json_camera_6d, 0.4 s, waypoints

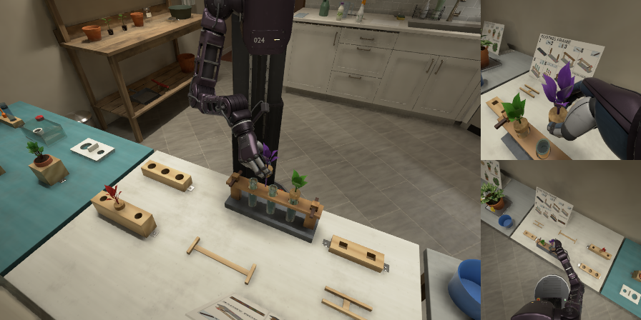R 76 23 705, 59 69 43, -20 63 -75, 26, tips 13 20 104, 20 58 105, 5 60 105, -8 35 47, -18 35 43. Base. Camera 724, 0 -75 -66
{"arm": {"position": [0.076, 0.023, 0.705], "rotation": [0.785, -0.351, -0.510, -0.202, 0.634, -0.747], "gripper": 0.026, "thumb": [0.013, 0.020, 0.104], "index": [0.020, 0.058, 0.105], "middle": [0.005, 0.060, 0.105], "ring": [-0.008, 0.035, 0.047], "little": [-0.018, 0.035, 0.043]}, "base": [0.000, 0.000, 0.000]}

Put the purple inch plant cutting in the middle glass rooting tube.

{"arm": {"position": [0.100, 0.043, 0.743], "rotation": [0.795, -0.396, -0.459, -0.116, 0.643, -0.757], "gripper": 0.011, "thumb": [0.014, 0.027, 0.103], "index": [0.020, 0.054, 0.104], "middle": [0.005, 0.055, 0.104], "ring": [-0.008, 0.035, 0.048], "little": [-0.018, 0.035, 0.043]}, "base": [0.000, 0.000, 0.000]}
